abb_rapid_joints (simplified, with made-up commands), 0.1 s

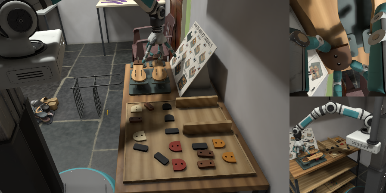R joints -33 67 62 0 52 -63, 629 377 911, 0 0 -100, -11 99 0, 52, tips 0 -34 137, 98 -32 141, 20 27 135, -20 27 134, -97 -32 141. Torso joints 815. Base. Camera 297 -762 1442, 17 81 -56, 97 -24 -4
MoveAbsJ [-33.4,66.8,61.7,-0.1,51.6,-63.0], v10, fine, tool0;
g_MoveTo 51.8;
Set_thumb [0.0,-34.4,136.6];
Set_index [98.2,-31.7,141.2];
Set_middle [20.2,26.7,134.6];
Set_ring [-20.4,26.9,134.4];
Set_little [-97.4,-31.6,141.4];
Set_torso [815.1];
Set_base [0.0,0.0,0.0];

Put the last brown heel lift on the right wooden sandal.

MoveAbsJ [-33.4,68.8,60.7,-0.2,50.6,-63.0], v80, fine, tool0;
g_MoveTo 36.4;
Set_thumb [0.0,-30.5,134.9];
Set_index [102.1,-32.9,138.1];
Set_middle [18.8,24.3,133.7];
Set_ring [-19.0,23.8,133.2];
Set_little [-97.1,-31.4,141.6];
Set_base [0.1,0.0,0.0];
